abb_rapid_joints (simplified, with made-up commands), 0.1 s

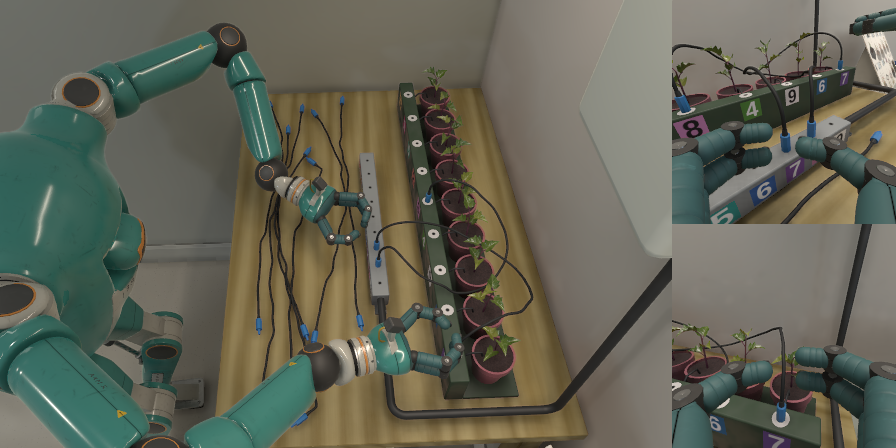R joints 106 74 -102 104 -26 -45 -146, 724 -227 176, 97 22 -6, 22 -97 10, 18, tips 0 -18 129, 12 17 130, -12 17 131. L joints 100 65 -104 115 142 44 30, 608 65 82, 80 -58 -16, -60 -79 -12, 19, tips 0 18 130, 12 -17 130, -12 -17 130. Torso joints 400. Base. Camera 504 -645 1009, 4 62 -78, 100 -7 -1
T_ROB_R: MoveAbsJ [106.5,74.0,-102.0,103.5,-25.5,-44.9,-146.5], v10, fine, tool0;
T_ROB_R: g_MoveTo 18.3;
T_ROB_R: Set_thumb [0.0,-18.2,129.4];
T_ROB_R: Set_index [11.5,17.3,130.5];
T_ROB_R: Set_middle [-11.5,17.2,130.5];
T_ROB_L: MoveAbsJ [99.5,64.5,-103.6,114.6,142.2,44.3,30.5], v10, fine, tool0;
T_ROB_L: g_MoveTo 18.6;
T_ROB_L: Set_thumb [0.0,18.3,129.6];
T_ROB_L: Set_index [11.5,-17.5,130.4];
T_ROB_L: Set_middle [-11.5,-17.4,130.2];
Set_torso [399.8];
Set_base [0.0,0.0,0.0];

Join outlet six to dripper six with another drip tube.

T_ROB_R: MoveAbsJ [110.1,81.8,-99.4,104.8,-26.0,-28.0,-141.8], v400, fine, tool0;
T_ROB_R: g_MoveTo 18.5;
T_ROB_R: Set_thumb [0.0,-18.0,129.4];
T_ROB_R: Set_index [11.5,17.8,130.8];
T_ROB_R: Set_middle [-11.5,18.1,130.4];
T_ROB_L: MoveAbsJ [105.0,74.1,-104.1,116.1,141.1,22.3,34.3], v400, fine, tool0;
T_ROB_L: Set_thumb [0.0,18.1,129.6];
T_ROB_L: Set_index [11.5,-17.4,130.2];
T_ROB_L: Set_middle [-11.5,-17.5,130.2];
Set_base [0.1,-0.1,0.0];
